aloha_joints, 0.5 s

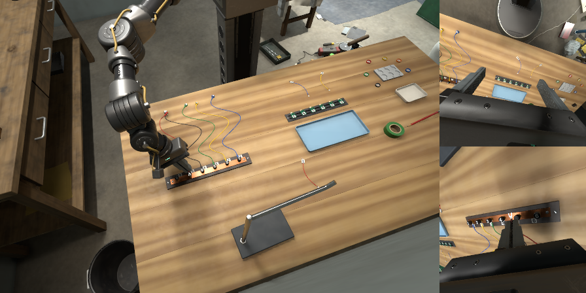R joints 75 57 -78 56 -73 14 -85, 589 -515 63, 21 35 -91, -7 -93 -37, 3. L joints 144 0 -105 124 -45 36 -138, 318 -3 321, 0 0 -100, 0 100 0, 110. Torso joints 720. Base. Camera 946 -508 771, -48 15 -87, 38 93 -5
[2.516, 0.000, -1.832, 2.158, -0.778, 0.632, -2.416, 1.00, 1.312, 0.990, -1.358, 0.978, -1.276, 0.253, -1.478, 0.03, 0.720, 0.000, 0.000, 0.000]

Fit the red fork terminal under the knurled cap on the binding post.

[2.516, 0.002, -1.833, 2.156, -0.778, 0.635, -2.419, 1.00, 1.195, 1.127, -1.329, 1.242, -1.168, 0.222, -1.358, 0.00, 0.719, 0.000, 0.000, 0.000]
